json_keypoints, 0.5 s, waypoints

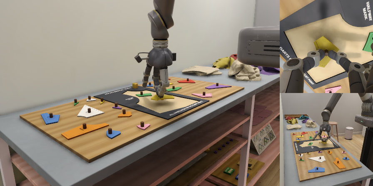R 545 49 66, 4 -1 -100, 93 -36 5, 6, tips 0 -15 176, 30 109 169, 0 14 178, -30 109 169. Base. Camera -153 670 315, 77 -58 -26, -60 -80 -3
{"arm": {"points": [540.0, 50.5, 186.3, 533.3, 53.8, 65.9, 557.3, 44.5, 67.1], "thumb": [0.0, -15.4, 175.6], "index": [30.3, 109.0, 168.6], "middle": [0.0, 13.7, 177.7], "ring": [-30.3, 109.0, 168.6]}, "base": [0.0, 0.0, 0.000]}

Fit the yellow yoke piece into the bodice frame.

{"arm": {"points": [581.0, 41.4, 214.1, 576.7, 41.2, 93.8, 596.4, 44.6, 94.8], "thumb": [0.0, -7.1, 172.5], "index": [30.3, 97.1, 175.3], "middle": [0.0, 0.7, 172.3], "ring": [-30.3, 97.1, 175.3]}}
